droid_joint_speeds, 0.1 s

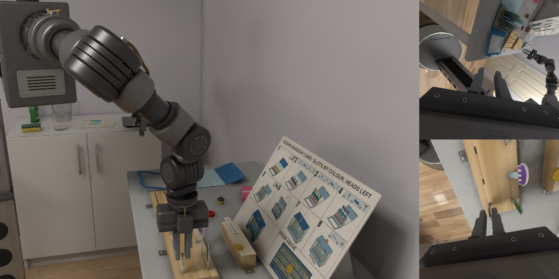R joints 82 89 -125 105 -48 -10 26, 264 -591 74, 0 0 -100, 97 -25 0, 13. L joints 77 45 -116 90 -29 42 -44, 444 191 140, -30 -77 -56, 4 -60 80, 24. Torso joints 875. Base. Camera -68 -1323 602, 46 84 -30, 88 -48 1

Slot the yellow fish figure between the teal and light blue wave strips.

[0.00, -0.03, 0.01, 0.01, -0.01, -0.01, 0.04, 0.88, 0.00, 0.00, 0.00, -0.01, 0.00, 0.01, 0.00, 0.78, 0.000, 0.000, 0.000, 0.00]
